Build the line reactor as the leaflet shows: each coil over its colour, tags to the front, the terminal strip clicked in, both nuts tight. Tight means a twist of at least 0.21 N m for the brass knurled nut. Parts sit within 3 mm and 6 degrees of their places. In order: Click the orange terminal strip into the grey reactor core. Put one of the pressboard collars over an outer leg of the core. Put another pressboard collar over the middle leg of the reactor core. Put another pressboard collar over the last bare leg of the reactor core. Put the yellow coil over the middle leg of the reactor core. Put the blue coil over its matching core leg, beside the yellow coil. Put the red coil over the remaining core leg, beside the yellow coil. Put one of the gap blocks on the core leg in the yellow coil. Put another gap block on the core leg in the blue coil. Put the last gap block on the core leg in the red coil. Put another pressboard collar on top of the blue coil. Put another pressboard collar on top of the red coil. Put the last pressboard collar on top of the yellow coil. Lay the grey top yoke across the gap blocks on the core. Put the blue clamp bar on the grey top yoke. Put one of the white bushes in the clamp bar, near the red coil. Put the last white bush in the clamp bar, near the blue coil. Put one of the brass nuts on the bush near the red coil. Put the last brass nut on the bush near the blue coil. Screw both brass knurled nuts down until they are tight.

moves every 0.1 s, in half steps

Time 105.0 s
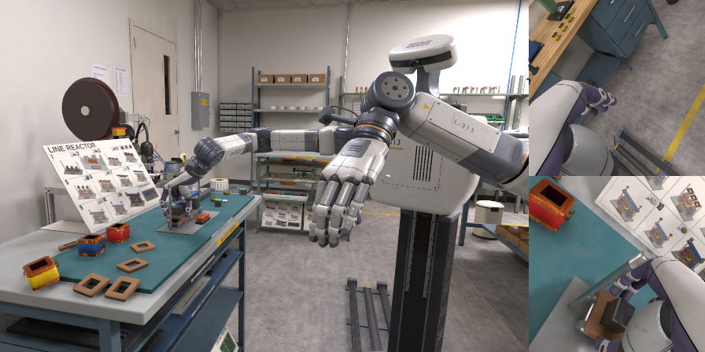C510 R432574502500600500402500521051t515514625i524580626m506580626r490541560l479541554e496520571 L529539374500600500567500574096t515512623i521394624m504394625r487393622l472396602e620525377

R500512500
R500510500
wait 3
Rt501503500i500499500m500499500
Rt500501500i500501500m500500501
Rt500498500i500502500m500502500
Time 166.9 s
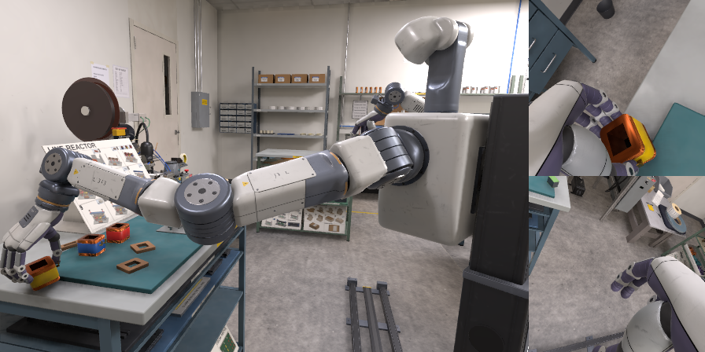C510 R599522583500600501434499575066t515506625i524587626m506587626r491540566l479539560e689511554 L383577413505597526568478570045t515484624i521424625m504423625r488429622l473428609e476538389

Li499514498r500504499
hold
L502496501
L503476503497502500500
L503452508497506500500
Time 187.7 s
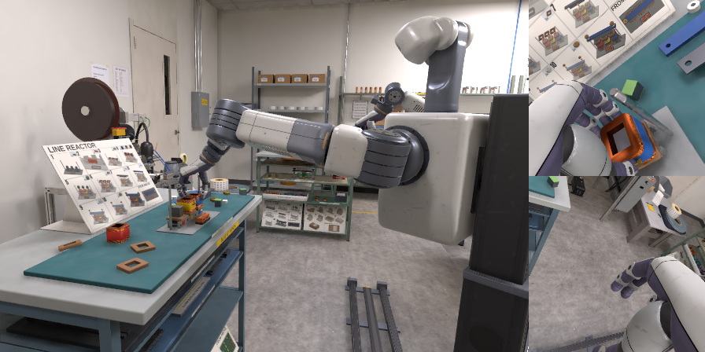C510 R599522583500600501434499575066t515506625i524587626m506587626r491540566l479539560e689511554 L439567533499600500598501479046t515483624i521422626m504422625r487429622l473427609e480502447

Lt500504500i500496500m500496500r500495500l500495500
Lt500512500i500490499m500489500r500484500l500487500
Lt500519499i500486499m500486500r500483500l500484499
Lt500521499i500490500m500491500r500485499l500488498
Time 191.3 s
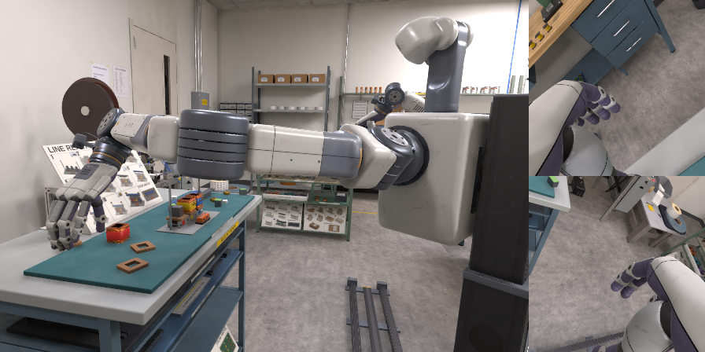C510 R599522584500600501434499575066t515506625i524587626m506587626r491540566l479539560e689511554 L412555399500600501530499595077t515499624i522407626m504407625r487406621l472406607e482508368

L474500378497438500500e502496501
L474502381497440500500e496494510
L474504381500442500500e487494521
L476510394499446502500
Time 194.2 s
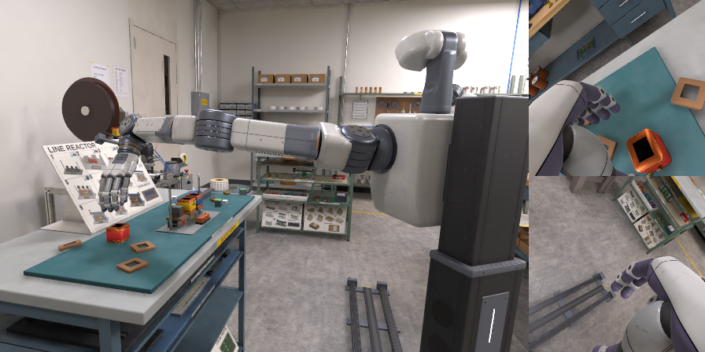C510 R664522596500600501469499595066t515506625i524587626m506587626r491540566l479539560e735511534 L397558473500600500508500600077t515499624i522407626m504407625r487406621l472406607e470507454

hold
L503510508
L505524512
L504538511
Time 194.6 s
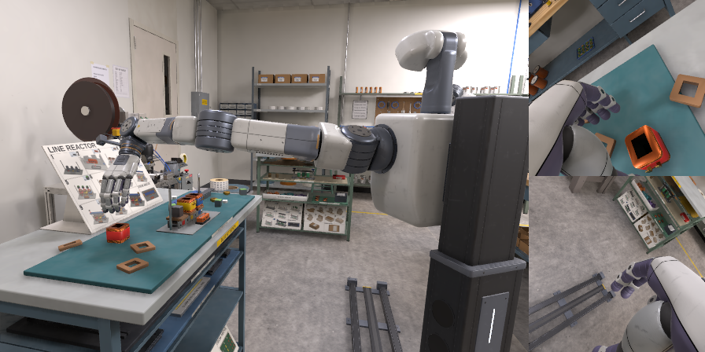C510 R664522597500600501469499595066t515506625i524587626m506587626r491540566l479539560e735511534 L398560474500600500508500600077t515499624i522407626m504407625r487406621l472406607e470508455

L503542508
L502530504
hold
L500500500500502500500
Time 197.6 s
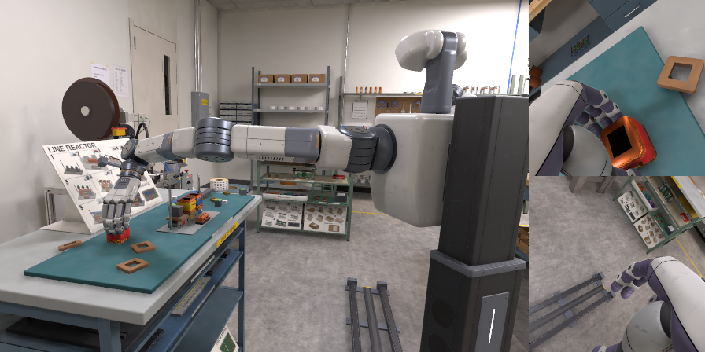C510 R664522597500600501469499595066t515506625i524587626m506587626r491540566l479539560e735511534 L398576472499600500509500600055t515493624i522424626m504423626r487425621l472423610e470513453

Lt501478498i499505499m500504499r500503500
Lt502474496i499510498m500507498
Lt502477497i500512498
Lt502476496i500515497m501510498r500503500l500503500
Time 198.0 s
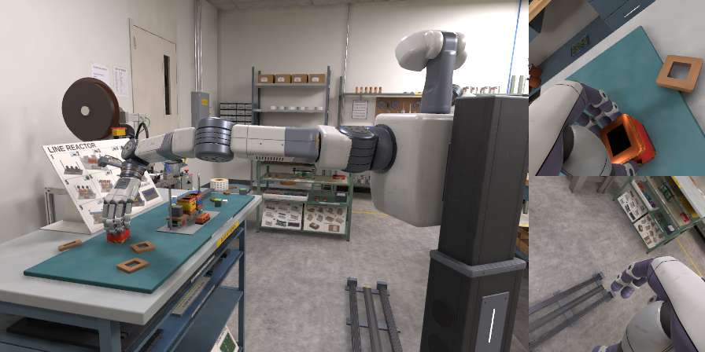C510 R664522597500600501469499595066t515506625i524587626m506587626r491540566l479539560e735511534 L398576473499600500509500600046t515484624i521423625m503423625r487427621l472426610e470513454

L500496500i500515497l500504500
L502476501500508500500t501478496m500510499
L505452504500520500500r500502500
L512422511500542500500
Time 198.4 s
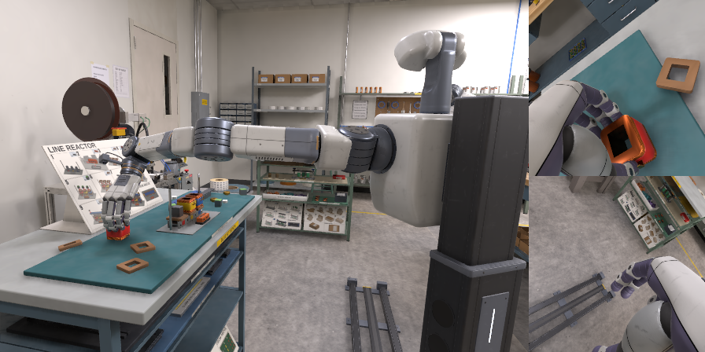C510 R664522597500600501469499595066t515506625i524587626m506587626r491540566l479539560e735511534 L398572473500600501515499599045t515485624i521425625m504424626r487429622l472430610e470512450

L524402518500562500500
L537394530500578500500i499514498r501502499
L548400539500580500500
L554406548500582500500
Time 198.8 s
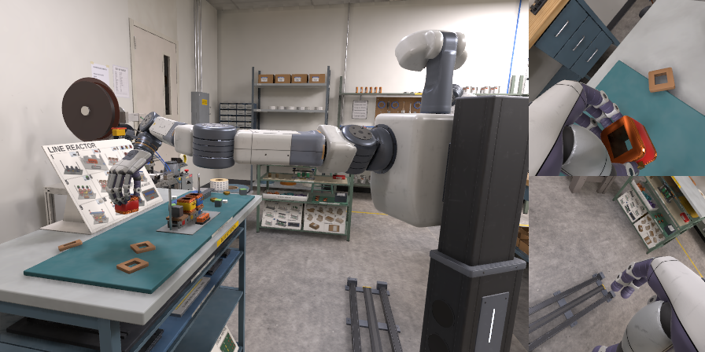C510 R664522597500600501469499595066t515506625i524587626m506587626r491540566l479539560e735511534 L404554478500600501557499582045t515485624i521426626m504425626r488430621l472430610e472515435

L560410553500582500500t502478496i499511498m501507498
L562414554500584500500t502480497r500500501
L564418554500582500500t502482497i500510498m500506498
L563418555500582500500i500509498
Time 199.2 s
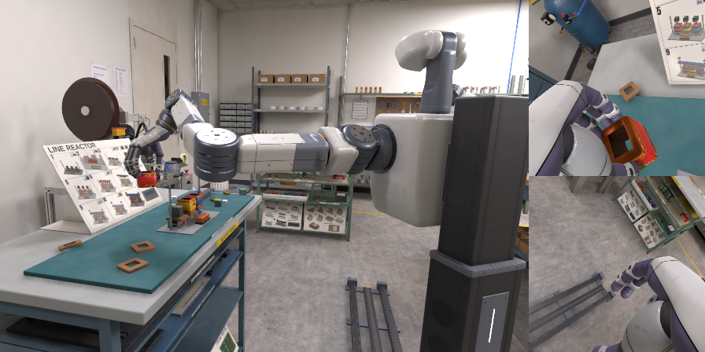C510 R664522597500600501469499595066t515506625i524587626m506587626r491540566l479539560e735511534 L416537488500600500592500540045t515485625i521426626m504425626r488430622l472430610e474519429

L566424558500582500500t501483497r500502499
L569448561500580500500
L572484561501574498500t501482497
L554538545501550498500t501480497i499510499e509522481
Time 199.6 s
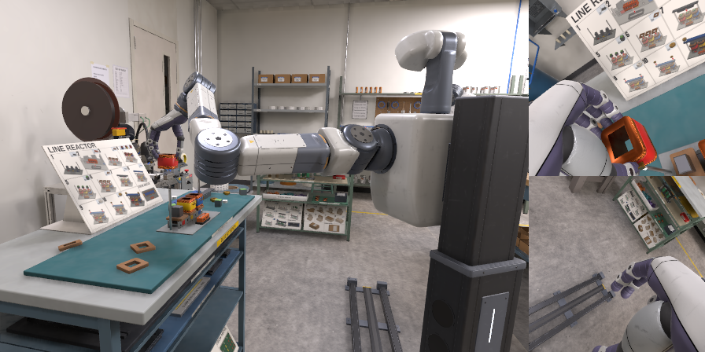C510 R664522597500600501469499595066t515506625i524587626m506587626r491540566l479539560e735511534 L429527500500600500599500488045t515485624i521426625m504425625r487431621l472430610e475519427

L532586528e511532475
L512618511t501479496i500511498e515540471
L503620503t501481496r500501500
L500600500t501482497i500510498r500500501
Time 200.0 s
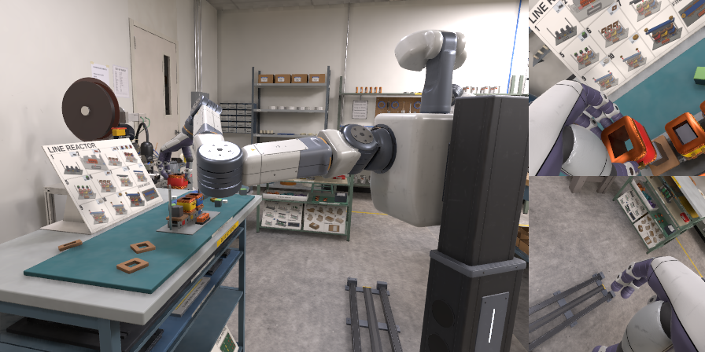C510 R664522597500600501469499595066t515506625i524587626m506587626r491540566l479539560e735511534 L432546503500600500598500479044t516485624i521426626m504425625r487431621l472430610e477526422

L501574498t501483497
L503540500500500500500r500501500
Lr500502499
hold
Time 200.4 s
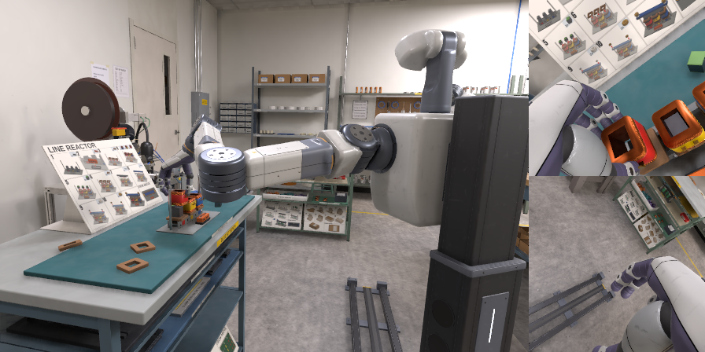C510 R664522597500600501469499595066t515506625i524587626m506587626r491540566l479539560e735511534 L433556503500600500598500479044t516485624i521426626m504425625r487431622l472430610e479527419

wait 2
L498498499
L497500497501500498500
L495500496503502497500
L495500496503502497500
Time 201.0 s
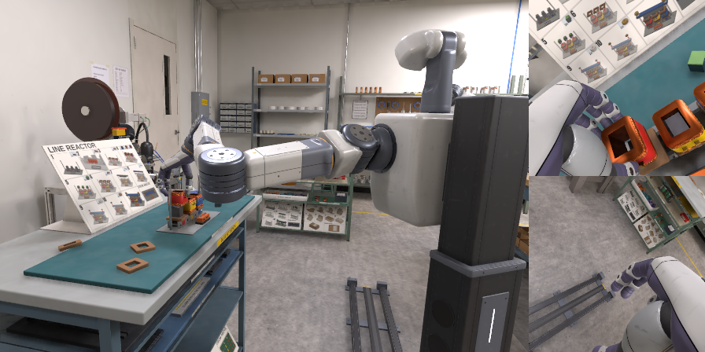C510 R664522597500600501469499595066t515506625i524587626m506587626r491540566l479539560e735511534 L432557503501600501598499479044t516485624i521426626m504425625r487431621l472430610e479528419

L496498499504502498500
L497498500
L500500500t500483497r501500500
L501504498
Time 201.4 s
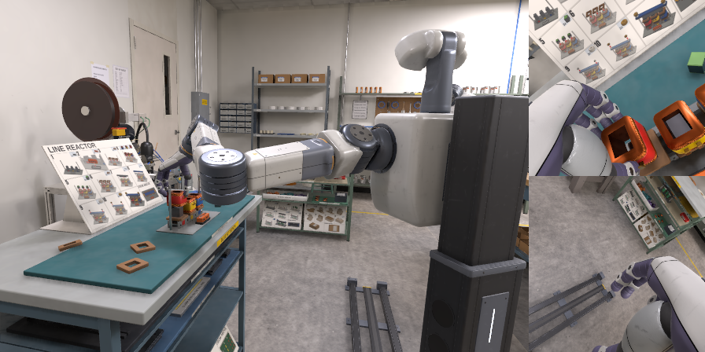C510 R664522597500600501469499595066t515506625i524587626m506587626r491540566l479539560e735511534 L431557503502600503597499478044t516485624i521426626m504425625r487431621l472430610e479528418

L501510498
L500510500
L500510500
L500510500
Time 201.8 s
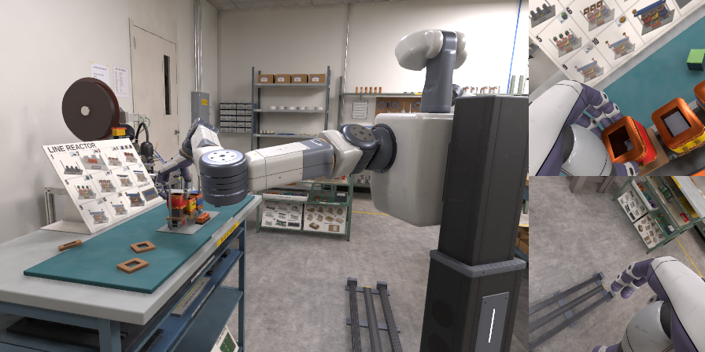C510 R664522597500600501469499595066t515506625i524587626m506587626r491540566l479539560e735511534 L431559503502600503597499478044t516485624i521426626m504425625r488431622l472430610e480528418

L501510498
L501510498
L500510500
L500510500
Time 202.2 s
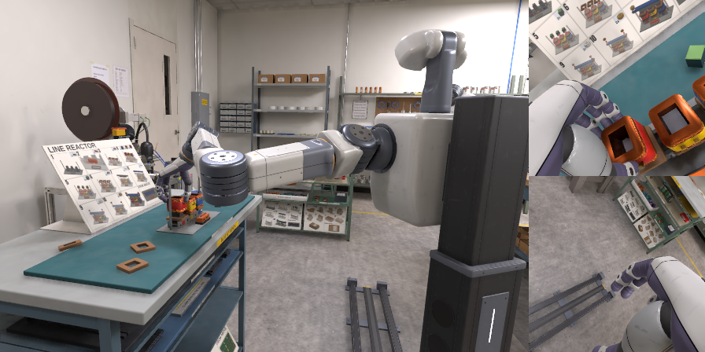C510 R664522597500600501469499595066t515506625i524587626m506587626r491540566l479539560e735511534 L431562503502600503597499478044t516485624i521426626m504425625r488431622l472430610e480529417

L500510500
L501510498
L501512498
L501510498
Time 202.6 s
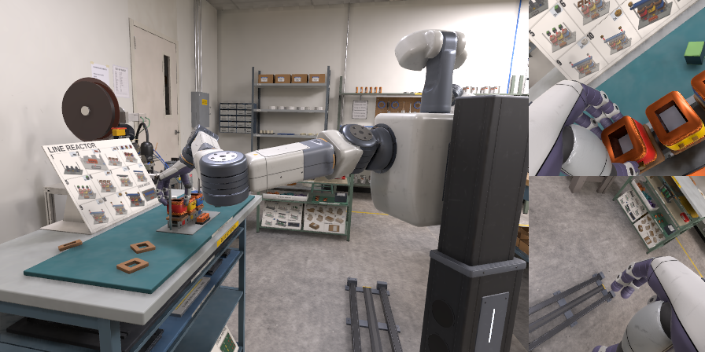C510 R664522597500600501469499595066t515506625i524587626m506587626r491540566l479539560e735511534 L431564503502600503597499478044t516485624i521426626m504425625r488431622l472430610e480529417

L500510500
L500510500
L500508500
hold
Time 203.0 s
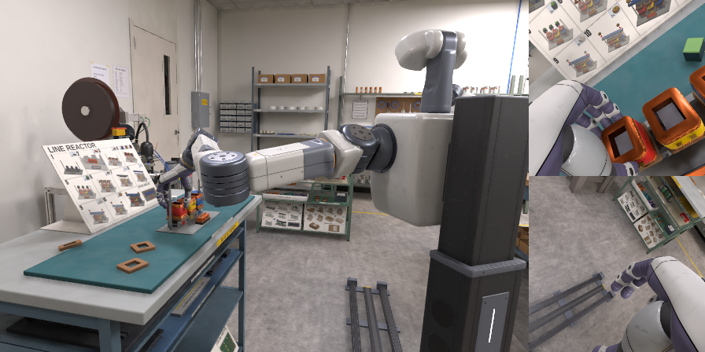C510 R664522597500600501469499595066t515506625i524587626m506587626r491540566l479539560e735511534 L431566503502600503597499478044t516485624i521426626m504425625r488431622l472430610e480529417

Lt499482497
hold
hold
L500498500
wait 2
Lt500481497i499511498
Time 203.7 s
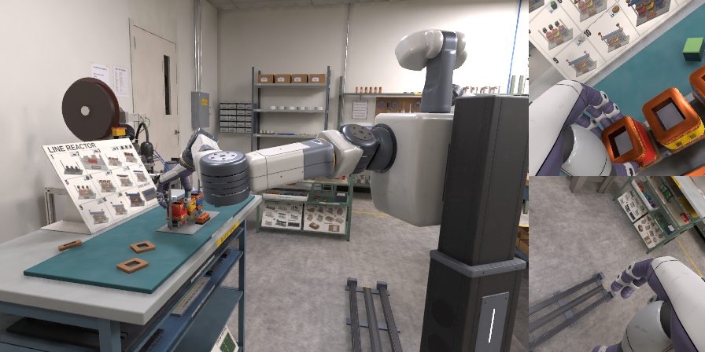C510 R664522597500600501469499595066t515506625i524587626m506587626r491540566l479539560e735511534 L431566503502600503597499478044t515485624i521426626m504425625r488431622l472430610e480529417

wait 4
L500500500t500487498i500507499m501505499
L501502498t500496500i500502500m500501500
L500504497t500501500i500499500m500499500r500499500l500499500
Lt500503500i500497500m500497500r500496500l500496500
Lt500506500i500494500m500494500r500493500l500493500
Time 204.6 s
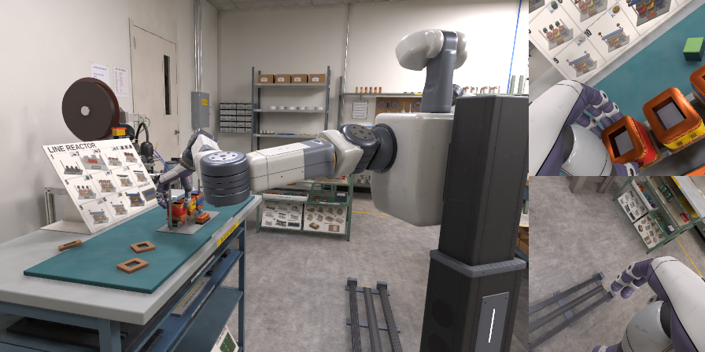C510 R664522597500600501469499595066t515506625i524587626m506587626r491540566l479539560e735511534 L431566503502600503597499478048t516486624i521423626m504423626r488428622l472427610e480529416

Lt499515499i500485499m500487499r500485501l500482500
Lt499516499i500488499r500485500l501485500
Lt498516499i500494499r500488499
Lt498514499i500499500m500498500l500497499
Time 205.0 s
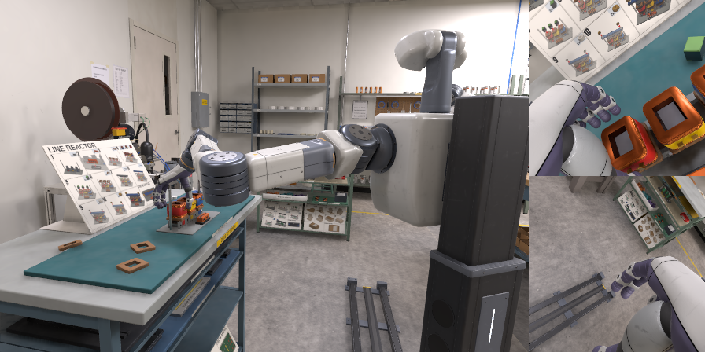C510 R664522597500600501469499595066t515506625i524587626m506587626r491540566l479539560e735511534 L431567503502600503597498478074t515500624i521411625m504411625r488411621l473411609e480529417

Lt499505500r500498500
Lt500495501
Lt501493501
L500494500
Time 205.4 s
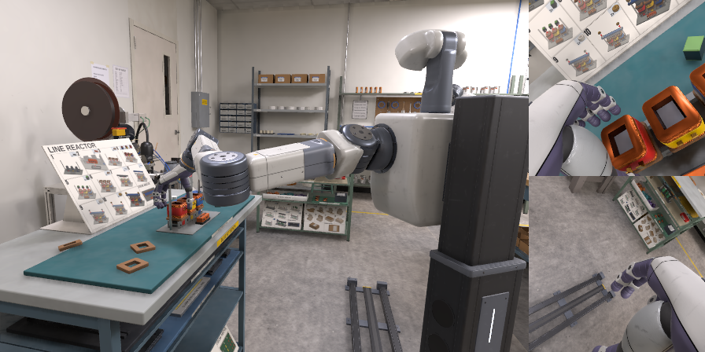C510 R664522597500600501469499595066t515506625i524587626m506587626r491540566l479539560e735511534 L431567503502600503597499478072t515497624i521410625m504410625r488410622l472409609e480529416

L500470503500502500500
L504446514500506500500t500499500
L512442547500514500500t500499500
L520454584500520500500
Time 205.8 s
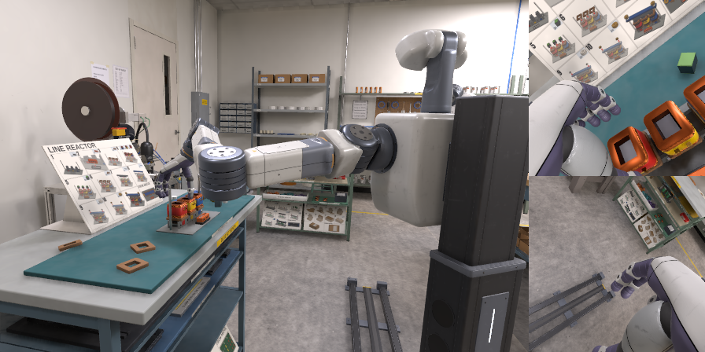C510 R664522597500600501469499595066t515506625i524587626m506587626r491540566l479539560e735511534 L433558508502600503596499472071t515496625i521410625m504410625r488410622l472409609e479527419

L525478610500524500500
L526496616499526502500
L529508616499526502500
L527510614500526500500
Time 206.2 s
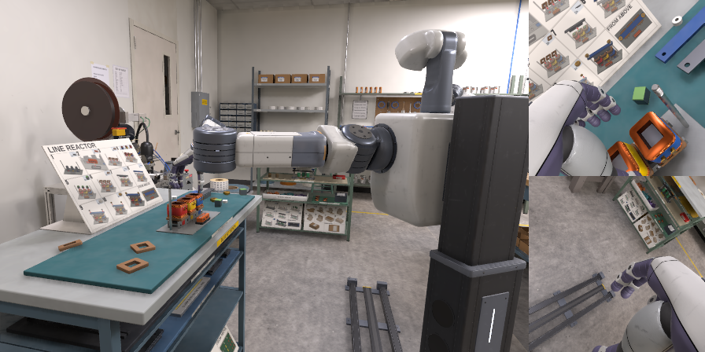C510 R664522597500600501469499595066t515506625i524587626m506587626r491540566l479539560e735511534 L438557530502600501590499456070t515496625i521410625m504410625r488410622l472409609e473516433

L527510617500524500500e486446592
L527512617500524500500e491448598
L527508617502526501500e497454601
L527512617502526501500e502464600
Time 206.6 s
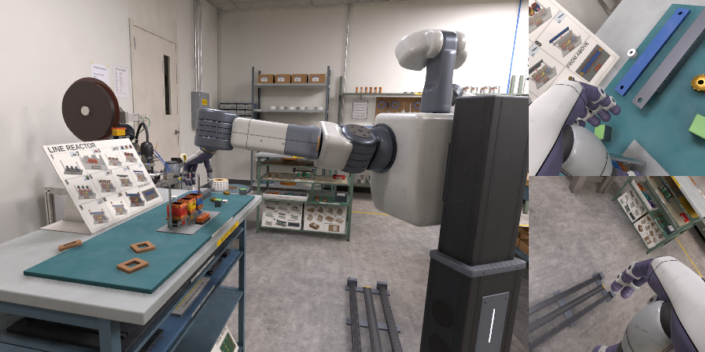C510 R664522597500600501469499595066t515506625i524587626m506587626r491540566l479539560e735511534 L442559552502600501581499442070t515496625i521410625m504410625r488410622l472409609e470506452

L527512614502526501500e508472603
L527512614502526501500
L527512617502526501500
L527512617502526501500
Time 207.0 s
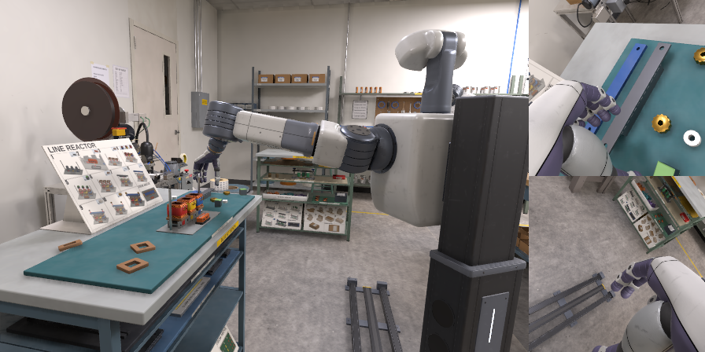C510 R664522597500600501469499595066t515506625i524587626m506587626r491540566l479539560e735511534 L447561575502600501570499429070t515496625i521410625m504410625r488410622l472409609e473502472

L527512617500526503500
L529512616500526503500e540506609
L536512614502524501500
L544510611502524501500
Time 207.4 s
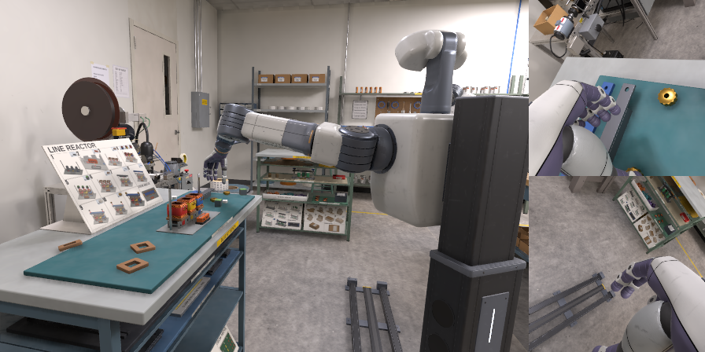C510 R664522597500600501469499595066t515506625i524587626m506587626r491540566l479539560e735511534 L453564597501600500557499418070t515496625i521410625m504410625r488410622l472409609e480503493

L559510603502526501500
L574510589502526501500
L589512565502524501500e537506551
L596514545502522501500
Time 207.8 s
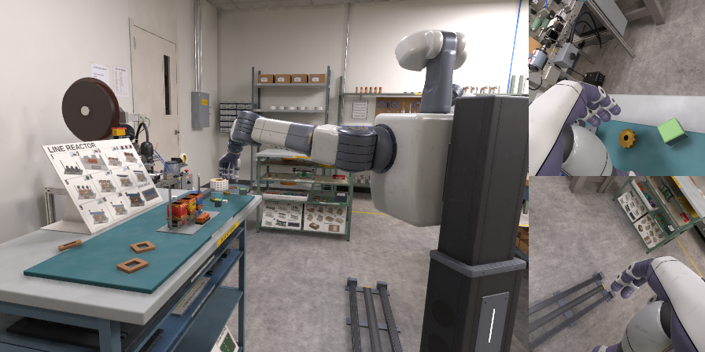C510 R664522597500600501469499595066t515506625i524587626m506587626r491540566l479539560e735511534 L468566612501600500543500410070t515496625i521410625m504410625r488410622l472409609e489507508

L583518527499520502500
L559522517500516500500
L529518509
hold
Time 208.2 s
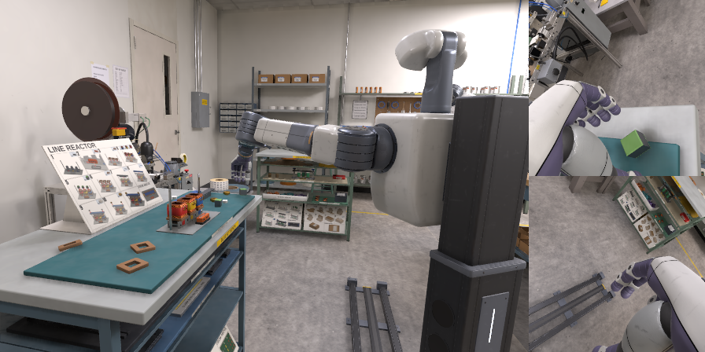C510 R664522597500600501469499595066t515506625i524587626m506587626r491540566l479539560e735511534 L478569616500600500535500406070t515496625i521410625m504410625r488410622l472409609e491508511

hold
hold
L499514502502494501500t500494500i500508500m500507500r500507500l500507501
L495530506500490503500t500489500i500512500m500512500r500512500l500513501
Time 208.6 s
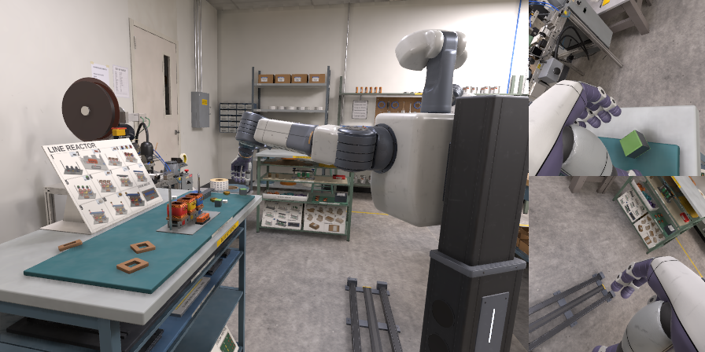C510 R664522597500600501469499595066t515506625i524587626m506587626r491540566l479539560e735511534 L478571616500600501537501407063t515492625i521415625m504415625r488415622l472414610e491508511

L495542506500488503500t500489500i500512500m500512500r500512500l500512500
L495540503t500490500i500505500m500505500r500505500l500502499
L499532502500496500500t500497500i500504500m500504500r500504500l500501500
L500522500t500497500
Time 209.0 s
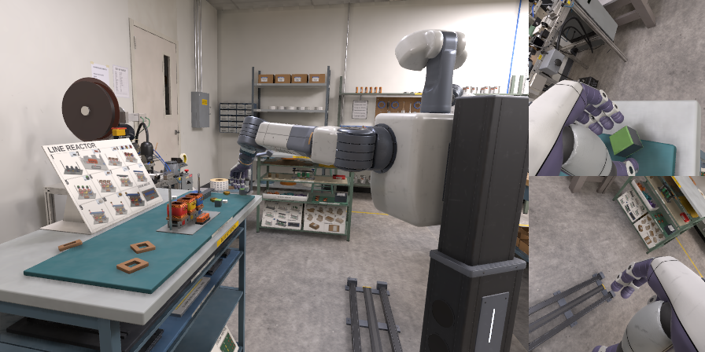C510 R664522597500600501469499595066t515506625i524587626m506587626r491540566l479539560e735511534 L477578617499600500541501409043t515482625i521424625m504424625r488424622l472422609e492512513

L500510500t500498499i500503500m500501500
L500504500t500489498i500506499m500503500
Lt500497500i500502500m500501500
Lt500502500i500498500
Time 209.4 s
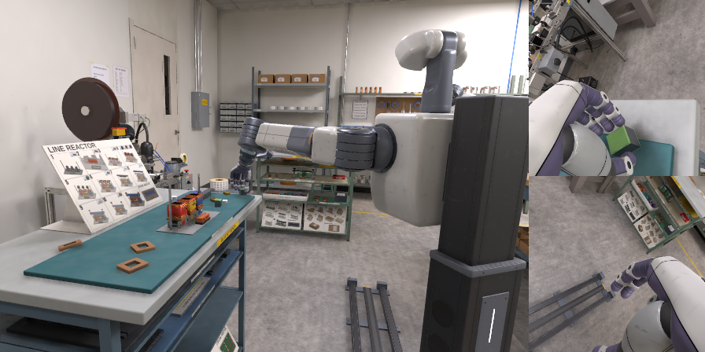C510 R664522597500600501469499595066t515506625i524587626m506587626r491540566l479539560e735511534 L477579617499600500541501409034t515476624i521428625m504426625r488425622l472423610e493512514

Lt500505501
hold
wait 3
Lt500488500i500511500m500511500r500512500l500510500
hold
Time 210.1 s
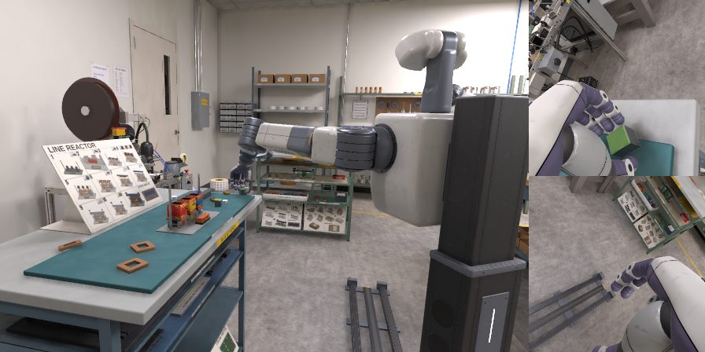C510 R664522597500600501469499595066t515506625i524587626m506587626r491540566l479539560e735511534 L477579617499600500541501409034t515478625i521428625m504429625r488428622l472425610e493512514

Lt500489500i500511500m500511500r500508500l501511499
Lt500497499i500500499m500499500r500503500l501504499
Lt501492497i500502499m500500499
L502502501t501485495i499505498m500502498
